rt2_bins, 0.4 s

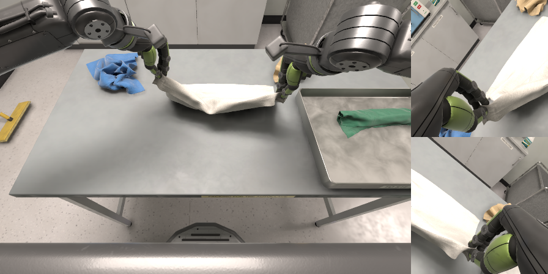R 444 -188 975, 1 1 -100, 100 1 1, 0, tips 16 32 123, 23 44 124, 6 44 124, -10 43 56, -22 42 51. L 505 119 973, 0 0 -100, -90 43 0, 0, tips 16 -43 123, 23 -54 125, 6 -52 123, -11 -43 56, -22 -42 51. Base. Head 0 58. Camera 92 0 1324, 53 0 -85, 0 -100 0

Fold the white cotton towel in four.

0 129 128 169 128 128 131 255 128 128 128 128 128 128 128 128 128 128 128 128 128 128 128 111 138 169 128 128 155 255 128 128 128 128 128 128 128 128 128 128 128 128 128 128 128 128 128 128 128 128
